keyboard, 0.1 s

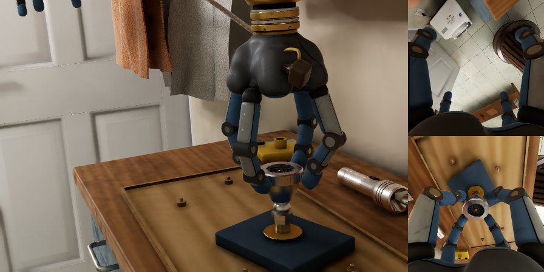R 84 235 685, 0 100 0, -78 0 63, 64, tips 0 -42 179, 42 0 179, 0 42 179, -42 0 179. L -406 7 1304, 7 100 -2, 46 -5 -89, 195, tips 0 110 179, 110 0 179, 0 -110 179, -110 0 179. Camera 355, -2 26 97, 100 7 0

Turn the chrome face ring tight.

R> s1 q6
